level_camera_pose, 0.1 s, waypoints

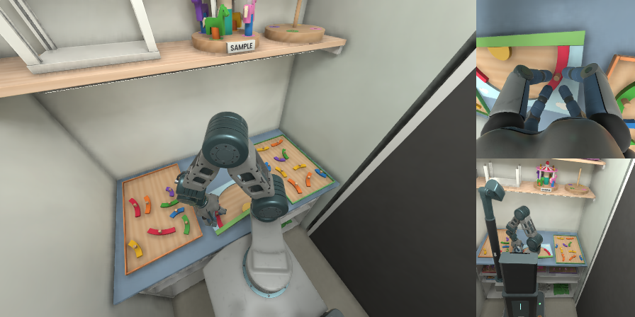R -107 726 334, 23 96 17, -95 19 25, 25, tips 0 -22 157, 29 0 159, 0 22 158, -22 0 157. Base. Camera 782, 0 73 69, 100 0 0
R473681333523596517405519525025t500500500i500500500m500500500r500500500 B500500500

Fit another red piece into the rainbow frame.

R464678335524596517405520525025i493500499m500499500
